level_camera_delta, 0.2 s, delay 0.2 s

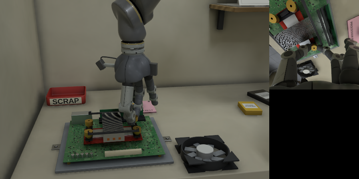R -4 328 708, 1 100 2, 34 -2 94, 16, tips 0 -21 175, 30 104 172, 0 18 177, -30 107 171. Base. Camera 398, 0 34 94, 100 0 0

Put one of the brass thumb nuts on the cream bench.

R500490500500500500485t500513495i500495503m500480492r500502499 B500500500
